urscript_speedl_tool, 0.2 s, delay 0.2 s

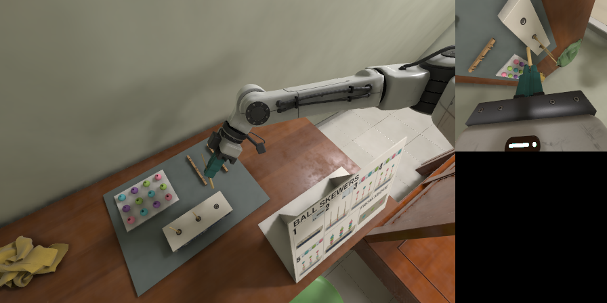R -50 477 209, -48 74 -47, 19 -44 -88, 2. Base. Head -30 60. Camera 668, 0 87 50, 100 0 0

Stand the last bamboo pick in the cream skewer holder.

speedl(in_tool([0.045, 0.059, 0.077, -0.05, 0.11, -1.07]), a=5)
rq_move(254)
set_base([0.000, 0.000, 0.00])
set_head([0.00, 0.00])
